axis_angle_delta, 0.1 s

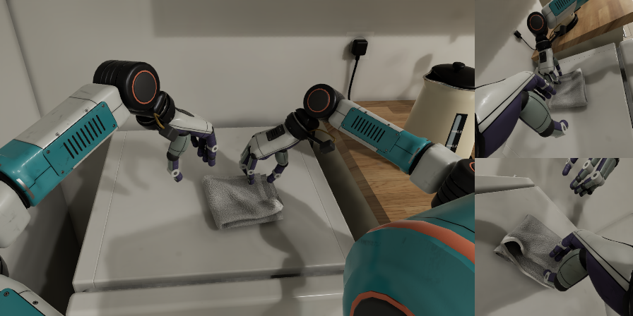R 675 78 43, 7 8 -99, -2 100 8, 29, tips 15 27 121, 21 71 123, 4 71 123, -13 72 119, -28 74 108. L 578 227 156, 0 0 -100, -61 79 0, 59, tips 15 -11 122, 21 -85 123, 4 -85 123, -13 -86 119, -28 -86 105. Camera -15 226 603, 80 -11 -58, -11 -99 3

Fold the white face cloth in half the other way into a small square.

right position: 0.2 0.1 -1.4; rotation: 0.26 -0.31 0.91 3.8; gripper: 3.3; thumb: -0.1 -0.3 0.1; index: 0.0 0.1 0.0; middle: 0.0 0.0 0.0; ring: 0.0 0.0 0.0; little: 0.0 0.0 0.0
left position: 0.0 0.0 0.0; gripper: 6.0; thumb: 0.0 0.0 0.0; index: 0.0 0.0 0.0; middle: 0.0 0.0 0.0; ring: 0.0 0.0 0.0; little: 0.0 0.0 0.0
